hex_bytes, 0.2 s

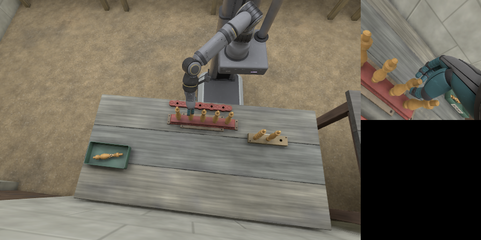R 13 843 363, -1 100 2, -11 1 -99, 24, tips 12 21 104, 18 57 105, 3 58 105. Base. Camera 1020, -5 94 34, 100 5 0

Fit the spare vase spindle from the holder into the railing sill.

7F77F57DC7F9825800CF680B8667FF8017B780080D7BD7FE800800800
